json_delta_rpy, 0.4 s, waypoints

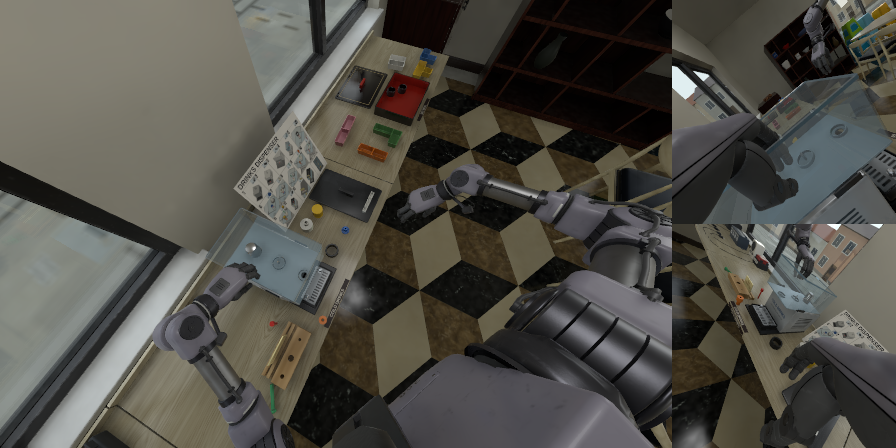R 330 -460 208, 0 0 -100, 42 91 0, 70, tips 15 5 125, 24 90 125, 5 90 126, -11 40 66, -27 37 59. L 441 115 248, 15 -29 -95, -38 87 -32, 18, tips 15 -29 124, 22 -62 125, 5 -61 125, -12 -62 122, -31 -63 109. Base. Camera 208 -33 942, 32 -22 -92, -57 -82 0

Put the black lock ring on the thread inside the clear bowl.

{"right": {"position": {"x": 0.4, "y": 0.2, "z": 0.6}, "rotation": {"roll": -0.1, "pitch": 0.0, "yaw": 0.1}, "grip": 0.85, "thumb": {"thumb_x": 0.0, "thumb_y": -6.6, "thumb_z": 0.0}, "index": {"index_x": 0.6, "index_y": 5.3, "index_z": 0.0}, "middle": {"middle_x": 0.0, "middle_y": 5.5, "middle_z": 0.0}, "ring": {"ring_x": -0.1, "ring_y": 0.0, "ring_z": 0.1}, "little": {"little_x": -0.3, "little_y": -0.1, "little_z": 0.1}}, "left": {"position": {"x": -3.2, "y": 21.0, "z": 77.3}, "rotation": {"roll": 1.3, "pitch": 0.9, "yaw": 1.6}, "grip": 0.31, "thumb": {"thumb_x": 0.0, "thumb_y": 5.2, "thumb_z": -0.1}, "index": {"index_x": 0.6, "index_y": -6.9, "index_z": 0.5}, "middle": {"middle_x": 0.0, "middle_y": -7.4, "middle_z": 0.5}, "ring": {"ring_x": -1.0, "ring_y": -8.0, "ring_z": 0.0}, "little": {"little_x": -1.2, "little_y": -7.1, "little_z": 0.4}}, "base": {"forward": -0.1, "left": -0.1, "turn_left": 0.0}}
